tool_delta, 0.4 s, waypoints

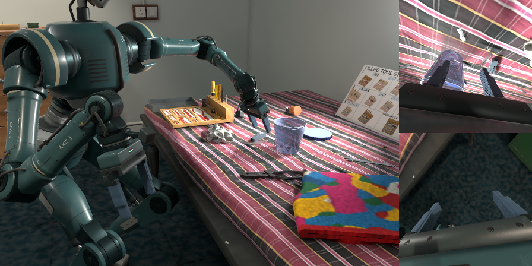R -130 397 672, 30 94 -16, -27 -8 -96, 110. L 244 463 1341, 39 88 27, -57 1 82, 64. Base. Camera 575, 0 34 94, 100 0 0

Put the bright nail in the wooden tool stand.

R500500500500501500500 L500500499500500500500 B555474393
